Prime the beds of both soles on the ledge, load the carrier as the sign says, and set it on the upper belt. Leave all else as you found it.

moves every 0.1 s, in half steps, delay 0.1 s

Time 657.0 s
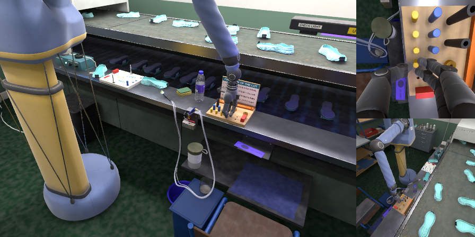C534 R579692551502600507562493578004t500484677i515513679m485509678e512516524

R496488498i500490496
R496476498
R496452498
R496424498
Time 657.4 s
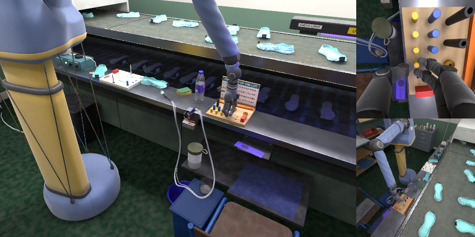C534 R579690551502600507562493578001t500486676i515514679m485505676e512515523

R474412506e478468445
R430422519500496500500
R395444539500492500500
R379470551500490500500
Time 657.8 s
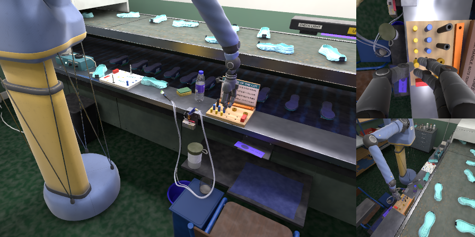C534 R573675553503600507561493579001t500486676i515514679m485505676e506506510

R379488564499490502500
R379492568501490503500e497500494
R382492570501490503500e499504497
R383490569502492501500e503506504
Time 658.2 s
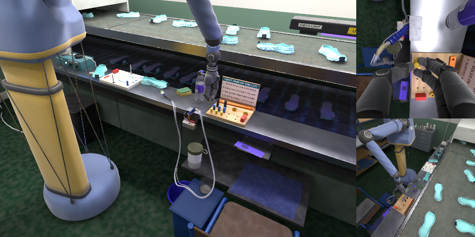C534 R548671566503600507555493583001t500486676i515514679m485505676e502502503

R383490573500492500500e508510514
R383490573499490502500
R385492574501490503500
R388492573501490503500
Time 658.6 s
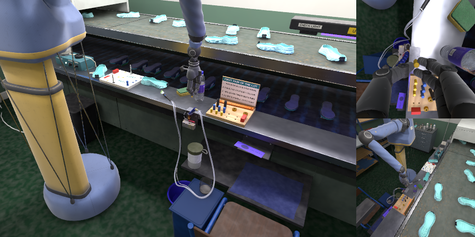C534 R524670581503600507550493586001t500486676i515514679m485505676e503503504

R387490575499490502500
R389488579500492500500
R394490586502492501500
R404490593502490501500t500505498i500489496
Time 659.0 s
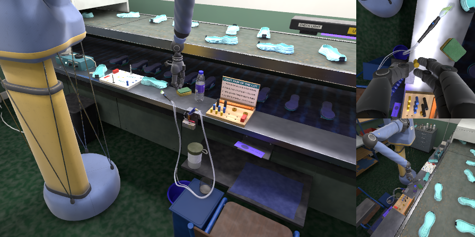C534 R501668598502600507544493590001t500486676i515514679m485505676e507507513

R416490605499490502500
R427492613499490502500
R440492620500490500500
R449490623500490500500
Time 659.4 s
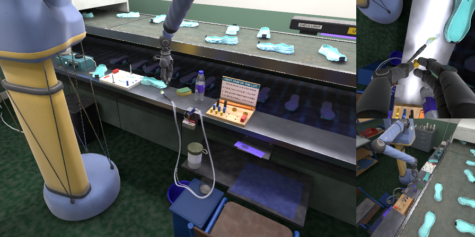C534 R484667620501600507537493592001t500486676i515513679m485505676e514517532

R453488625500490500500e520540622
R449490623500492500500e515534628
R439488629501490498500
R426490624500490500500
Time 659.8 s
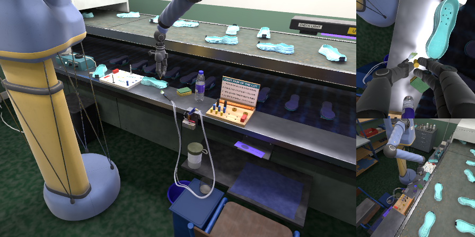C534 R474666645500600508531493595001t500486676i515513679m485505676e519526557

R420494607500490500500
R409492596501490498500
R403492591501492498500e480530630
R400494592500492500500e473524633
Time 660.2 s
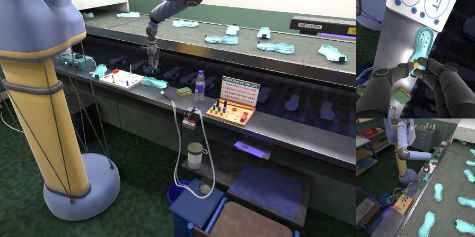C534 R458665670500600507524493597001t500486676i515513679m485505676e518534586

R400494592500490500500
R399494593500490500500
R400494592501490498500
R401494590501492498500e448518622
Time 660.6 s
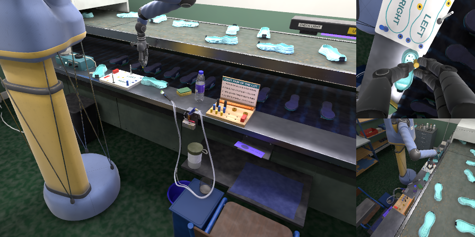C534 R437664690499600507518493598001t500486676i515513679m485505676e510540615

R401492590502492501500e441512618
R401492590502490501500e435512612
R401498590500490500500
R402506588500492500500
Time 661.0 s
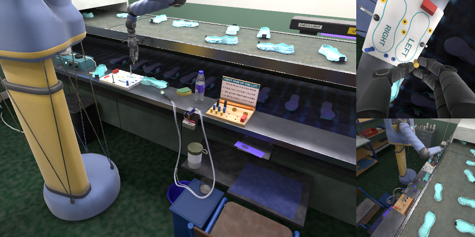C534 R417663710499600507511493599001t500486676i515513679m485505676e498543642

R421532571503494499500i500488495
R452570542503496499500e452544542
R481590515e470550513
R496582503e486544497
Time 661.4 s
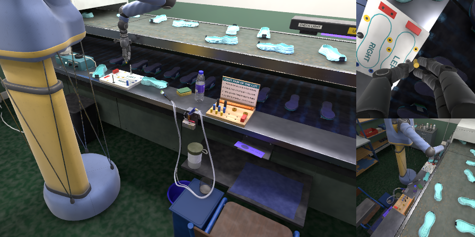C534 R401671725499600507506493600001t500486676i515513679m485505676e483550659

R500562496e493534492
R502538496e495526493
R499518497
hold
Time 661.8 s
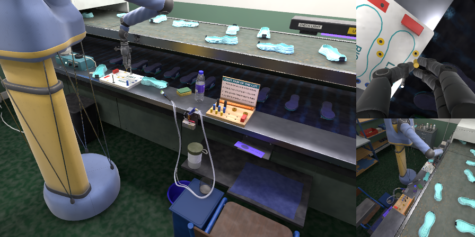C534 R401685726499600507506493600001t500486676i515513679m485505676e480557660

hold
hold
hold
R498498499
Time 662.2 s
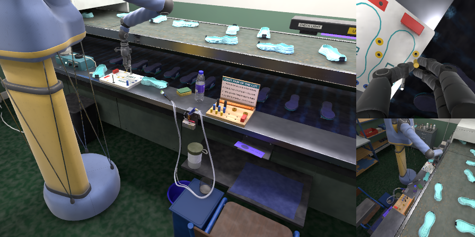C534 R401686726499600508506492600001t500486676i515513679m485505676e480558659

hold
hold
hold
R487500500
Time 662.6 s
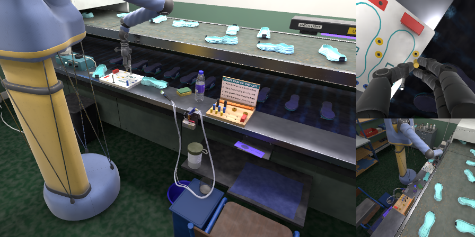C534 R401686726499600508506492600001t500486676i515513679m485505676e480558659

R477504501
R477508501
R484508500
hold
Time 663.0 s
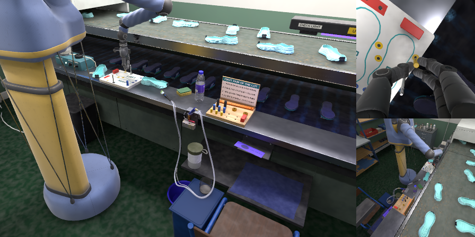C534 R398687726499600508506492600001t500486676i515513679m485505676e478560661

R496500498
R498498499
hold
hold
